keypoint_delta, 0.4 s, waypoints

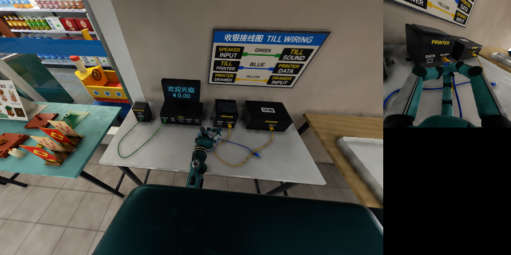R 153 580 459, 72 6 69, 66 24 -71, 1, tips 0 -4 147, 9 5 150, -10 6 150. Base. Head -85 50. Camera 1488, 0 77 64, 100 0 0

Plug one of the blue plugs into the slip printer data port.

R524521521474523518487511513t500509495i477487484m523487484 B500500500 E500500
